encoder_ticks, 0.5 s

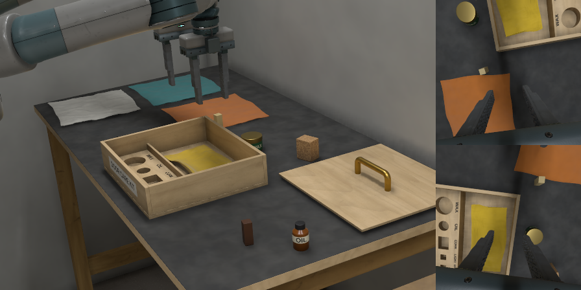R joints 106 35 -108 99 -78 79 -28, 625 -191 163, 0 0 -100, 100 -2 0, 60. L joints 103 13 -104 87 104 -79 -21, 629 -1 163, 0 0 -100, -100 3 0, 60. Torso joints 724. Base. Camera -74 -1775 741, 37 85 -38, 90 -44 -9
3254,2449,814,3169,1157,2951,1724,60,3223,2195,859,3035,3228,1145,1813,60,724,0,0,2048

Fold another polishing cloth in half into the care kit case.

3212,2284,834,2980,1172,2950,1712,60,3207,2277,839,2958,3217,1136,1650,60,723,0,0,2048
